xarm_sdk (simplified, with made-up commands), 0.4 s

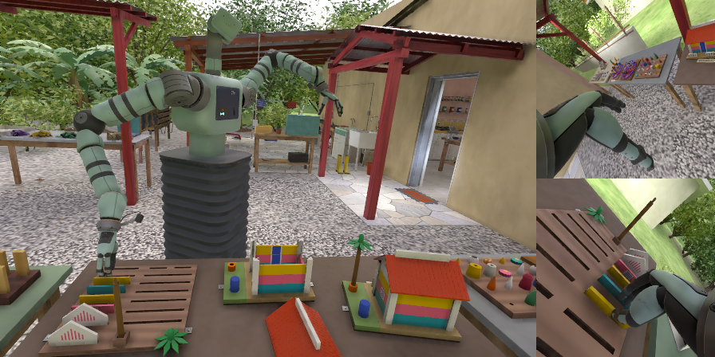R -1 -544 763, 0 0 -100, 50 -87 0, 17, tips 13 24 104, 18 54 105, 3 54 105. L 433 354 1231, 0 0 -100, -100 0 0, 81, tips 13 10 103, 18 -89 104, 3 -90 105. Base. Camera 679 -1042 1280, -35 90 -27, 92 38 6
right.set_servo_cartesian([-1.4, -544.2, 762.9, 180.0, -0.2, 29.7])
right.set_gripper_position(182)
right.move_thumb(12.8, 24.3, 104.1)
right.move_index(17.7, 54.1, 105.3)
right.move_middle(2.9, 54.3, 104.9)
left.set_servo_cartesian([433.0, 353.6, 1231.5, -179.8, 0.1, -89.9])
left.set_gripper_position(850)
left.move_thumb(12.7, 10.3, 103.3)
left.move_index(17.8, -89.0, 104.3)
left.move_middle(3.4, -89.5, 105.2)
base.move(0.0, 0.0, 0.0)

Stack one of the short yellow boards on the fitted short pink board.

right.set_servo_cartesian([-0.5, -544.4, 753.4, 180.0, -0.1, 29.7])
right.set_gripper_position(183)
right.move_thumb(13.0, 24.4, 104.1)
right.move_index(17.7, 54.5, 105.3)
left.set_servo_cartesian([432.8, 353.6, 1231.6, -179.9, 0.0, -89.9])
